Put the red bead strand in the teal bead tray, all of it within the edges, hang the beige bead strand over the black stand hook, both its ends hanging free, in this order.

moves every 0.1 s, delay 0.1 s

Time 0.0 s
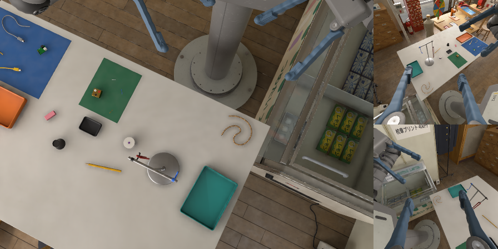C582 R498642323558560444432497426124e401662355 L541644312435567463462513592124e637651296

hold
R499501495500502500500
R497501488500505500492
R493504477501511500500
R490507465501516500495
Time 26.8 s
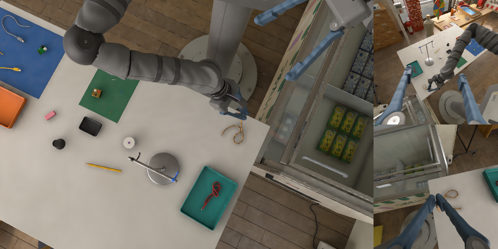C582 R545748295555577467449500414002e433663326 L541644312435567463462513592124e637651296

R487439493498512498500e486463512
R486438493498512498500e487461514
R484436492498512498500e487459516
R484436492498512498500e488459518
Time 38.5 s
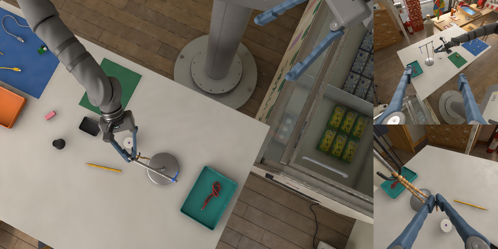C582 R451741257518569430403500475002e394669368 L541644312435567463462513592124e637651296

hold
hold
hold
hold
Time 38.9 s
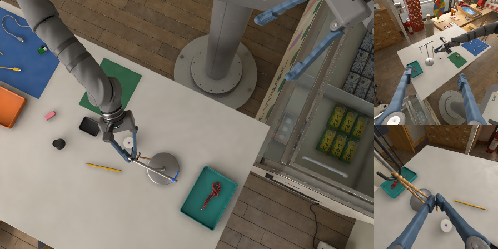C582 R451741257518569430403500475002e394669368 L541644312435567463462513592124e637651296

hold
hold
hold
hold
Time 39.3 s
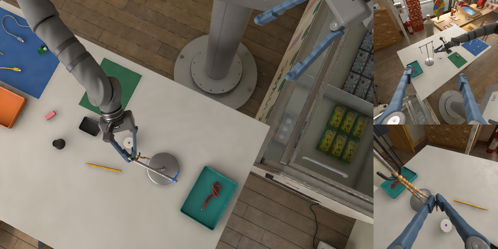C582 R451741257518569430403500475002e394669368 L541644312435567463462513592124e637651296

hold
hold
hold
hold
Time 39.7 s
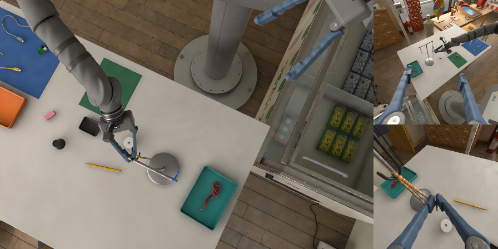C582 R451741257518569430403500475002e394669368 L541644312435567463462513592124e637651296

hold
hold
hold
hold
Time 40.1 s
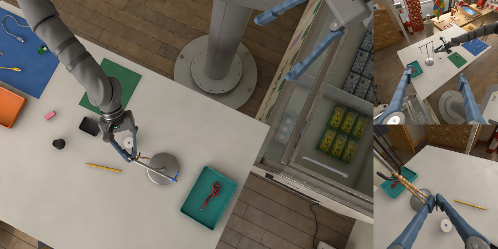C582 R451741257518569430403500475002e394669368 L541644312435567463462513592124e637651296

hold
hold
hold
hold
hold
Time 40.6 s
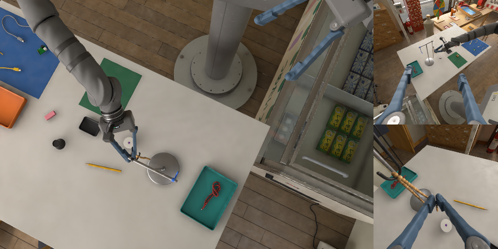C582 R451741257518569430403500475002e394669368 L541644312435567463462513592124e637651296

hold
hold
hold
hold
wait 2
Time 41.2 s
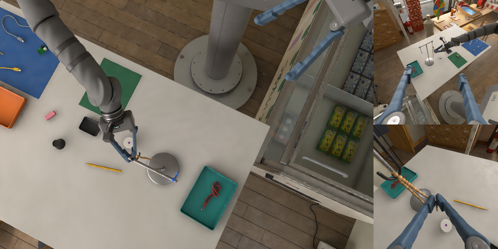C582 R451741257518569430403500475002e394669368 L541644312435567463462513592124e637651296

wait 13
R500500500500500500524
hold
hold
hold
hold
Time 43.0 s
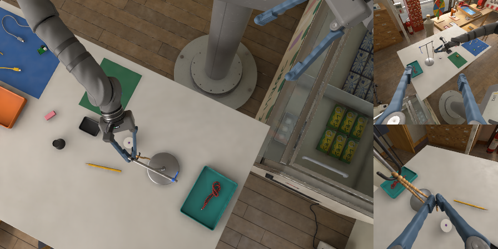C582 R451742257518569430403500475004e394669368 L541644312435567463462513592124e637651296

hold
hold
hold
R499500502
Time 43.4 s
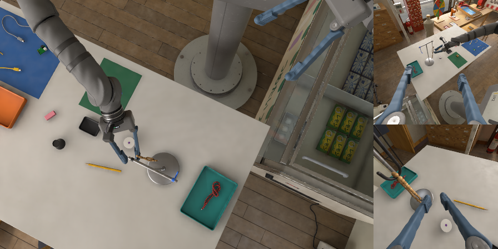C582 R451741257518569430403500475026e394669368 L541644312435567463462513592124e637651296

R497499506
R495497513500500500508
R491493522
R487491532500500500516
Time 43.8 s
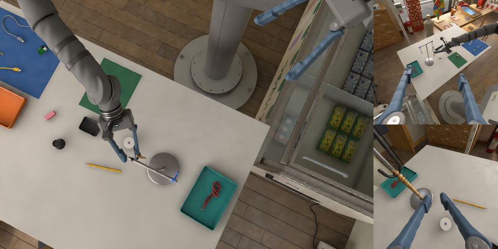C582 R450741260518569430403500475026e392669372 L541644312435567463462513592124e637651296

R483488541
R482488545501500500522
R483488544
R485490538
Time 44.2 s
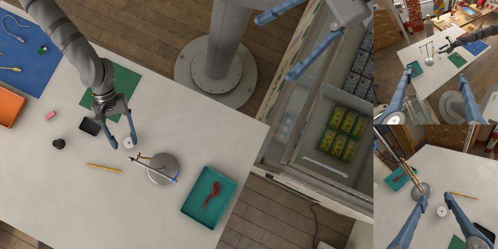C582 R444737273518569429403500476048e387667387 L541644312435567464462513592124e637651296

R489492529
R492495520
R496497510
R498499504500500500503
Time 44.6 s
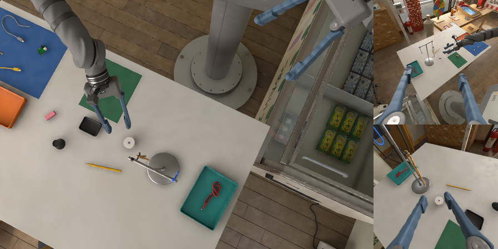C582 R440734283518569430403500475048e386667397 L541644312435567463462513592124e637651296

hold
hold
hold
hold
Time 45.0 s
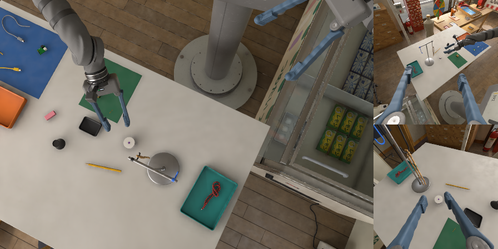C582 R440734284518569430403500475051e386667398 L541644312435567463462513592124e637651296

hold
hold
hold
hold
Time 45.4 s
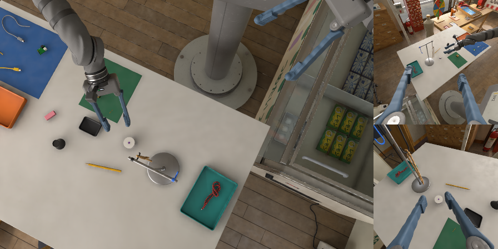C582 R440734284518569430403500475051e386667398 L541644312435567463462513592124e637651296

hold
hold
hold
hold
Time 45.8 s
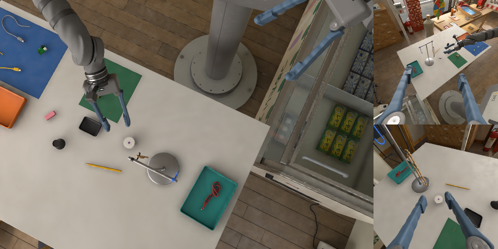C582 R440734284518569430403500475051e386667398 L541644312435567463462513592124e637651296

hold
hold
hold
hold
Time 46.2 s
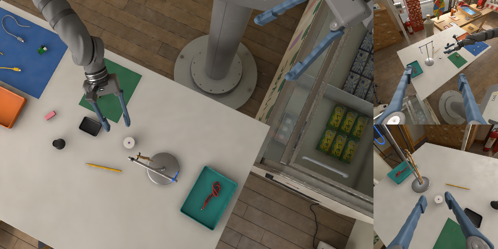C582 R440734284518569430403500475051e386667398 L541644312435567463462513592124e637651296

hold
hold
hold
hold
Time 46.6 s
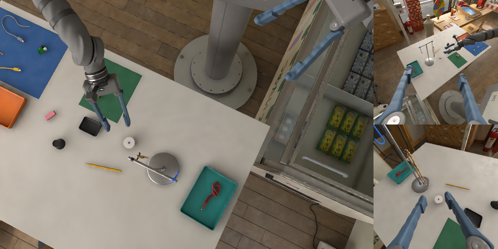C582 R440734284518569430403500475051e386667398 L541644312435567463462513592124e637651296

hold
hold
hold
hold
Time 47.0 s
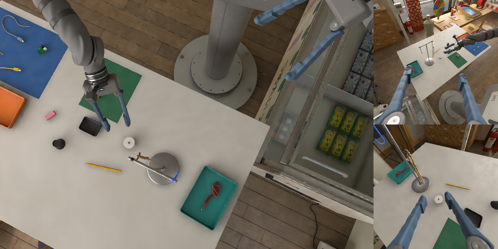C582 R440734284518569430403500475051e386667398 L541644312435567463462513592124e637651296

hold
hold
hold
hold
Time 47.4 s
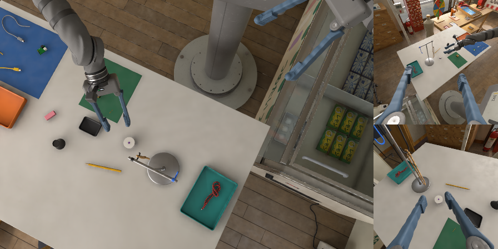C582 R440734284518569430403500475051e386667398 L541644312435567463462513592124e637651296

hold
hold
hold
hold
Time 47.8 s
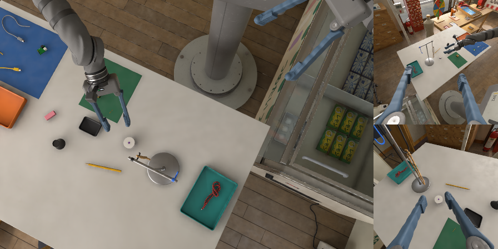C582 R440734284518569430403500475051e386667398 L541644312435567463462513592124e637651296

hold
hold
hold
hold
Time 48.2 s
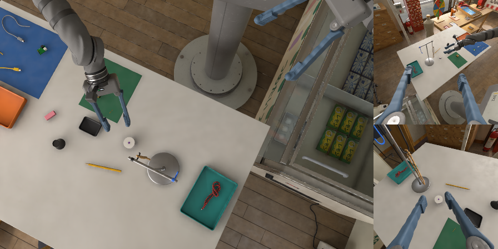C582 R440734284518569430403500475051e386667398 L541644312435567463462513592124e637651296

done
